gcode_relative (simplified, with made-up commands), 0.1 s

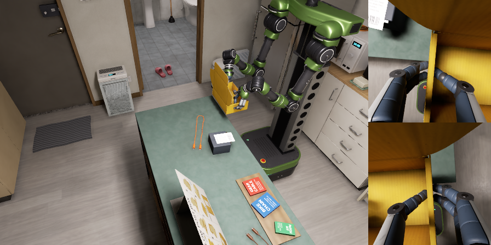R 512 -113 986, 34 -1 -94, 0 -100 1, 4, tips 0 -9 145, 12 13 146, -12 12 147. L 513 117 985, 34 0 -94, -2 -100 0, 4, tips 0 12 145, 12 -9 147, -12 -9 146. Base. Camera 1244 1210 2064, -23 -69 -69, -94 33 -2

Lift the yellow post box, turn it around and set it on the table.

T1 G91 G1 X20.0 Y1.4 Z-4.8 A0.0 B0.0 C0.0 S0.0
T2 G91 G1 X20.6 Y1.7 Z-4.8 A0.0 B0.0 C0.0 S0.0
